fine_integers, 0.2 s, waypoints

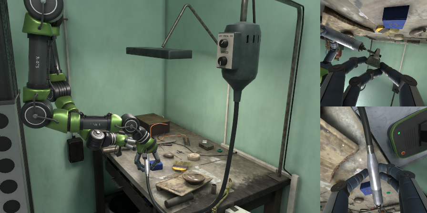R 438 -222 88, 7 20 -98, -94 35 0, 18, tips 0 -18 145, 12 17 146, -12 18 146. L 469 -96 143, 89 -42 -18, 41 91 -7, 7, tips 0 19 145, 12 -23 145, -12 13 139. Base. Camera 83 -1252 645, 36 90 -25, 93 -37 1
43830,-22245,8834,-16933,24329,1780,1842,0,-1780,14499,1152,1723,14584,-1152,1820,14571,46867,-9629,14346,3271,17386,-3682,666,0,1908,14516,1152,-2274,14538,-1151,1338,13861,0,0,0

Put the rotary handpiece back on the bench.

43888,-22213,8880,-16936,24393,1657,389,0,1223,12901,1152,-884,13366,-1152,-643,13468,47646,-10373,15946,3279,17382,-3688,0,0,-443,13517,1152,1143,12851,-1151,1982,13386,-16,28,0
